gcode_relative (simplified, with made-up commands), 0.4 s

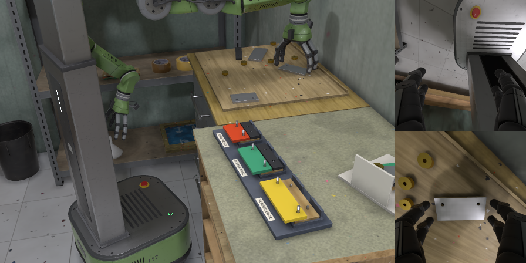R 571 -375 903, 0 0 -100, 27 -96 0, 113, tips 18 -65 146, 18 64 146, -18 64 147, -18 -64 147. L 59 189 552, -42 0 -91, 0 -100 0, 126, tips 18 74 147, 18 -74 147, -18 -74 147, -18 74 147. Base. Camera -452 -1395 1465, 44 74 -50, 84 -53 -5

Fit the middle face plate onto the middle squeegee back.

T1 G91 G1 X0.2 Y0.4 Z-11.0
